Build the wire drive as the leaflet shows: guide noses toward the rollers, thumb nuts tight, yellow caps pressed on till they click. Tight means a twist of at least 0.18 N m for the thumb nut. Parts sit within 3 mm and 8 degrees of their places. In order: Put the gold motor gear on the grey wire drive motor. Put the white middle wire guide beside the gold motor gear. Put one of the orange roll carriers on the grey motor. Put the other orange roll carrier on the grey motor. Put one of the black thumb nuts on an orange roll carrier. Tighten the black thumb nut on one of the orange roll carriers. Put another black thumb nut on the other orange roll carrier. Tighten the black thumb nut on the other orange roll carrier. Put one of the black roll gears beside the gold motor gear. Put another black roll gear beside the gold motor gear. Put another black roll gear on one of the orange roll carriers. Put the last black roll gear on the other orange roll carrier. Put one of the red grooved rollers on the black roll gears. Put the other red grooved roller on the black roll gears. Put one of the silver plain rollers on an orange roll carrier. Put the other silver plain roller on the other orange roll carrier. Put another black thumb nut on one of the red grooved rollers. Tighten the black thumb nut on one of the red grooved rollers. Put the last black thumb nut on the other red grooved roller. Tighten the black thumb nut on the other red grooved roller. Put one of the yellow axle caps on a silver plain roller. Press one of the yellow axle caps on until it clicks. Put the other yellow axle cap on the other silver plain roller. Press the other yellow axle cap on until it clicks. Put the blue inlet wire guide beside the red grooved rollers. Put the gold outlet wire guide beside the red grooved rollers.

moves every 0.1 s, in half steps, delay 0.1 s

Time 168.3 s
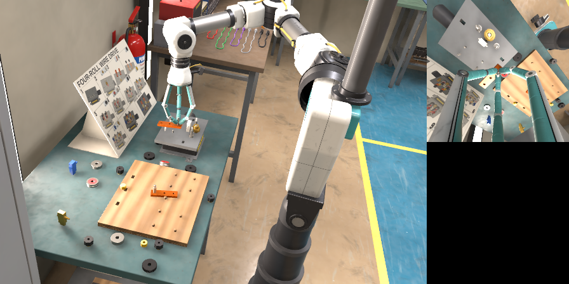C535 R496690553506600496504496400004t500493699i507505699m493505699e567601596

R514536540
R507526519
hold
R503502499
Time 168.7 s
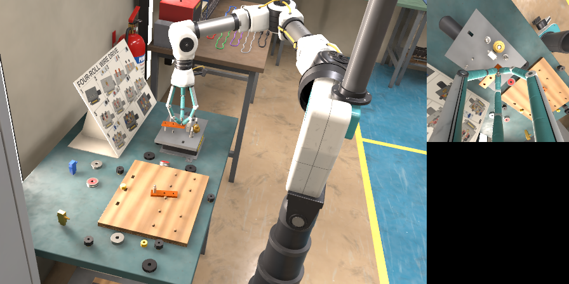C535 R498695561506600496503496400004t500492699i507505699m493505699e573604598

hold
R502498497
hold
Re500496500
R502500497502502501500
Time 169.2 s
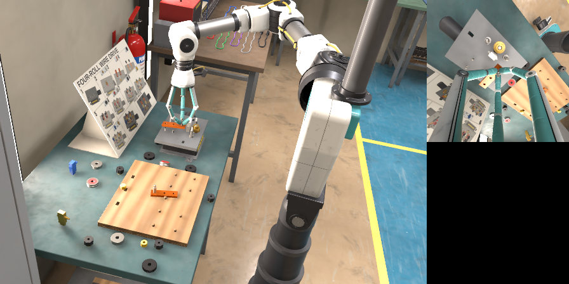C535 R498696561506600497503496400004t500493699i507505699m493505699e573604598

hold
R505504496503502502500
hold
R504500498502502501500
